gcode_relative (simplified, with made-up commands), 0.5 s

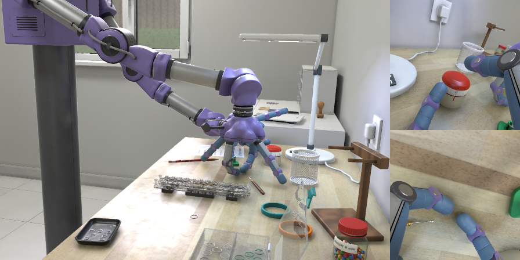R 740 -210 744, 0 0 -100, 50 87 0, 12, tips 0 -16 163, 146 0 158, 0 16 163, -146 0 158. L 796 -21 830, 75 -66 6, -35 -31 88, 45, tips 0 32 179, 146 0 158, 0 -32 179, -150 0 153. Camera 840 -1340 1130, -21 95 -22, 98 22 2

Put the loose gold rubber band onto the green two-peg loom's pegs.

T1 G91 G1 X0.7 Y-0.1 Z20.0
T2 G91 G1 X0.0 Y0.0 Z0.0 A0.0 B0.0 C0.0 S44.8
